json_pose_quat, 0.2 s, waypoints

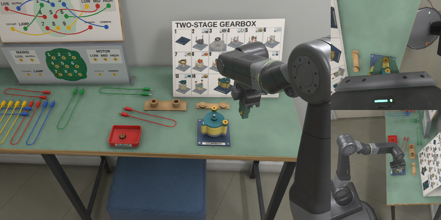R 518 -47 117, 0 0 -100, -99 14 0, 18. Base. Camera -88 352 861, 68 -15 -71, -29 -95 -8
{"arm": {"position": [0.518, -0.047, 0.117], "rotation": [0.003, 0.654, -0.756, 0.001], "gripper": 0.018}, "base": [0.000, 0.000, 0.000]}

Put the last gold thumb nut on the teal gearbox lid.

{"arm": {"position": [0.531, -0.005, 0.123], "rotation": [0.002, 0.820, -0.572, -0.001], "gripper": 0.000}}
